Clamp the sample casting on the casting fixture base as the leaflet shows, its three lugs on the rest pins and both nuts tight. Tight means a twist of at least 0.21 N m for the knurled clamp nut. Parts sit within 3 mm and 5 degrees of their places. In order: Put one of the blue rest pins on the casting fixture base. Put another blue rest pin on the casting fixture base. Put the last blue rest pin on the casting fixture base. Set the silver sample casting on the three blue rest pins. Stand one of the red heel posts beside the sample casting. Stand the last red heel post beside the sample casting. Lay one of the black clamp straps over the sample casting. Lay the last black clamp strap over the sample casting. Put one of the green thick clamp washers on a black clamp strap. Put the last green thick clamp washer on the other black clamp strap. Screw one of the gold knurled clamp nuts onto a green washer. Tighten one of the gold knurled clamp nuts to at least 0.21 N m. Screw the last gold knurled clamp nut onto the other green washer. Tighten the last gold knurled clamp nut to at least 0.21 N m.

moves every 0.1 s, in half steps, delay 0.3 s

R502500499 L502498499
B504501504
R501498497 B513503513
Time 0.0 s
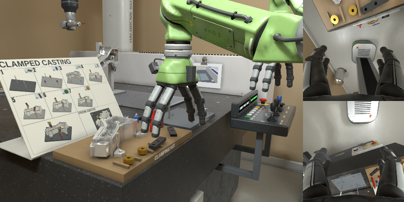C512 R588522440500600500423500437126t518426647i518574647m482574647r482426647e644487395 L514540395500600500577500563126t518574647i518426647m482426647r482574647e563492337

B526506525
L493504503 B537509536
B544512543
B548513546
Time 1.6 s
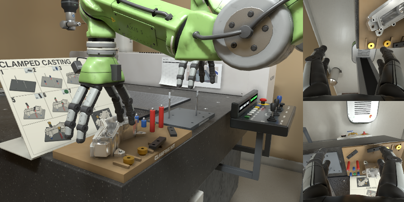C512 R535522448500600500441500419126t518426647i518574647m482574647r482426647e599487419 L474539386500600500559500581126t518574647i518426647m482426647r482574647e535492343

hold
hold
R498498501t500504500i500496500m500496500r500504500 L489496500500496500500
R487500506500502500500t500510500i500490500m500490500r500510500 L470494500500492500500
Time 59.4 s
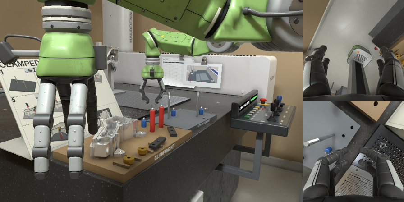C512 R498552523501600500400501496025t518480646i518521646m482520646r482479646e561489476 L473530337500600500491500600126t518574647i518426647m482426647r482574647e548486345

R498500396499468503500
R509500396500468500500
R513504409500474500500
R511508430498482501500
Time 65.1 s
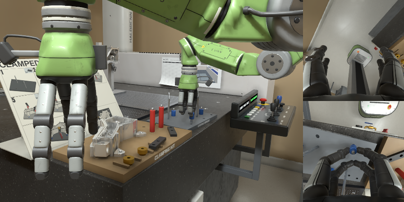C512 R536559498500600500465500406012t518486646i518514646m482505643r482495643e595507450 L473530336500600500491500600126t518574647i518426647m482426647r482574647e548486345

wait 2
R502502499
R500506500
R500508500
R500510500
R502510499
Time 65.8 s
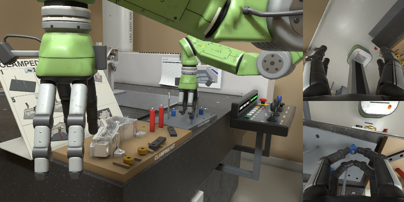C512 R535559498500600500464500407012t518486646i518514646m482505643r482495643e595507450 L473530336500600500491500600126t518574647i518426647m482426647r482574647e548486345

R504510498
R502510499
R502510499
R502510499
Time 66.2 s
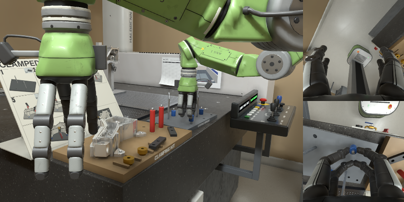C512 R535562498500600499465500406012t518486646i518514646m482505643r482495643e595508450 L473530336500600500491500600126t518574647i518426647m482426647r482574647e548486345

R502506499
hold
hold
Rt500517492i500476489m500484491r500516491
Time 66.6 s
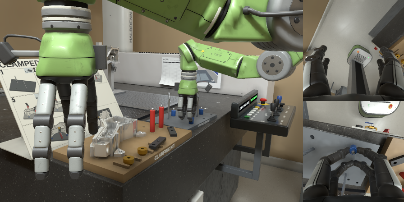C512 R535564498500600500465500406012t518486646i518514646m482505643r482495643e595508450 L473530336500600500491500600126t518574647i518426647m482426647r482574647e548486345

Rt500506498i500492497m500494497r500506497
Rt500499500i500501500m500501500r500499500
Rt500499500i500501500m500501500r500499500
Rt500498500i500501500m500501500r500499500
Rt500498500i500502500m500502500r500498500
R503498501t500495500i500505500m500507501r500493501
Rt500495500i500505500m500510502r500490502
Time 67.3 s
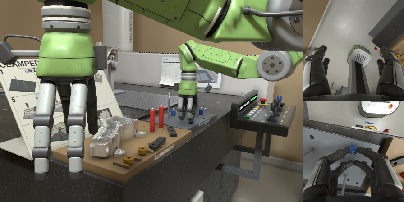C512 R535564497500600500465500406017t518483646i518516646m482507643r482493643e595508450 L473530336500600500491500600126t518574647i518426647m482426647r482574647e548486345

Rt500497500m500510502r500490502
R502492499m500508502r500492502
R502478499
R501460497m500503501r500497501
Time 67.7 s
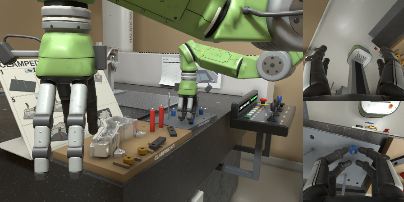C512 R535564498500600500465500407026t518478646i518520646m482514645r482486644e595508450 L473530336500600500491500600126t518574647i518426647m482426647r482574647e548486345

R500436496
R494424485500494500500t500495500i500505500m500507500r500494500
R481430462500482500500t500490500i500511500m500512500r500488500
R470448437500468500500t500485500i500516500m500516500r500484500
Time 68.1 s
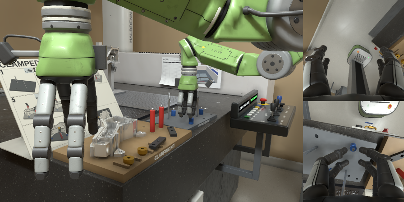C512 R535555497500600500464500407028t518478646i518522646m482520646r482479646e595506450 L473530337500600500491500600126t518574647i518426647m482426647r482574647e548486345

R460474419499456498500t500483500i500518500m500518500r500482500e492478482 Le498502501
R454494411499446498500t500484500i500516500m500516500r500483500
R451500408498436501500i500511500m500511500
R451502408498432501500r500494500
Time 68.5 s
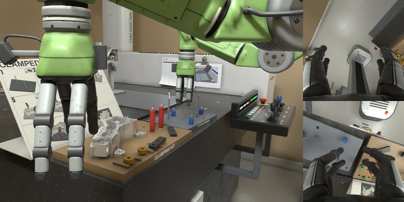C512 R530545487500600501482500402052t518466646i518533646m482533646r482467646e594502448 L473530336500600500491500600126t518574647i518426647m482426647r482574647e548486345

R446500412498432501500
R440500417498432501500
R435498421498434501500
R430498426498436501500
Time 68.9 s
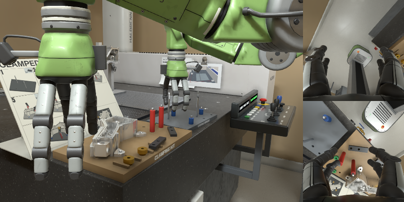C512 R519545467501600501530500404078t518453646i518546647m482546646r482454646e591500444 L473530336500600500491500600126t518574647i518426647m482426647r482574647e548486345

R424500431499436503500
R417500436499434503500
R415498441499432503500
R413498446499434503500
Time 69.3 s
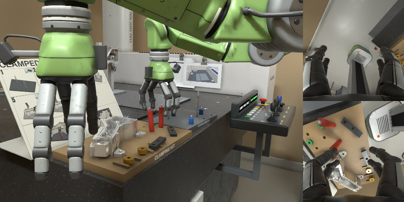C512 R504545450501600500572499431078t518453646i518547647m482546646r482453646e580497441 L473530336500600500491500600126t518574647i518426647m482426647r482574647e548486345

R415498450499440503500
R421500454497448503500
R433504462497462503500
R451506473500476504500
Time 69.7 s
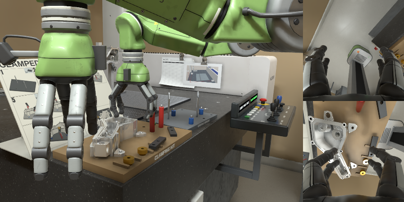C512 R485545437502600501597499475078t518453646i518547647m482546646r482453646e563490437 L473530336500600500491500600126t518574647i518426647m482426647r482574647e548486345

R472508486500486504500
R489510496
R498506501499498503500
R501502502
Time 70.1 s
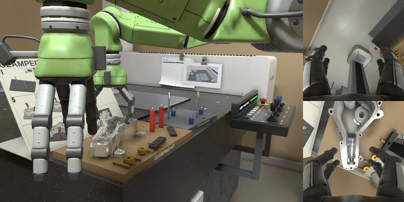C512 R471547428501600501600499501078t518453646i518547647m482546646r482453646e549482433 L473530336500600500491500600126t518574647i518426647m482426647r482574647e548486345

hold
hold
hold
hold
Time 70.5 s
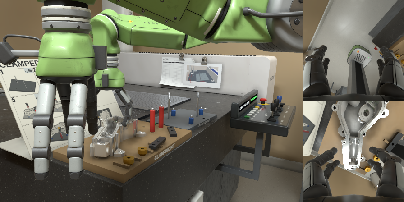C512 R470548428500600500600500503078t518453646i518547647m482546646r482453646e547481433 L473530336500600500491500600126t518574647i518426647m482426647r482574647e548486345

hold
hold
hold
R505498502
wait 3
R502508505500498500500
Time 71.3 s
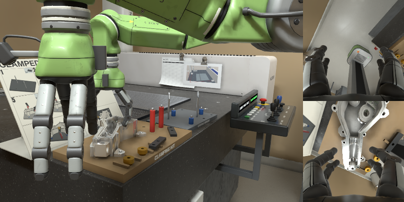C512 R470548428500600500600500503078t518453646i518547647m482546646r482453646e547482433 L473530336500600500491500600126t518574647i518426647m482426647r482574647e548486345

R502520510
R503528507500498500500
R504532505
R503526503
R503516501t500504500i500497500m500497500r500503500
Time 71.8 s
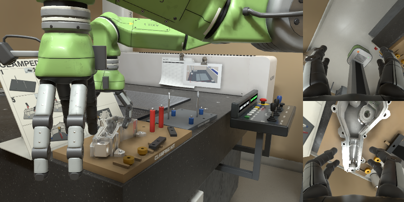C512 R470550429500600500600500503078t518453646i518547647m482546646r482453646e547482434 L473530336500600500491500600126t518574647i518426647m482426647r482574647e548486345

R503508501t500506500i500495500m500495500r500505500
Ri500495500m500495500r500505500
Rt500505500i500495500m500495500r500505500
Rt500505500i500495500m500495500r500505500
